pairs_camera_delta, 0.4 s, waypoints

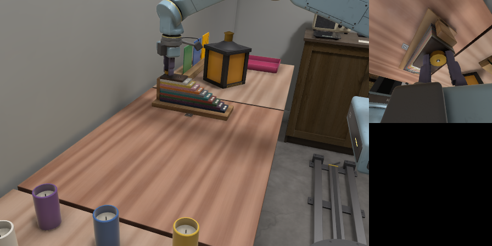R -47 -172 1110, -5 90 43, -45 -41 79, 27. Base. Camera 459, 5 -90 -44

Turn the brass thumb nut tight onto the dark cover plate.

position x=-12 y=+0 z=+0 rotation rx=-2.6 ry=+46.9 rz=+22.3 grip=-10 | base forward=+0 left=+0 turn_left=+0.0
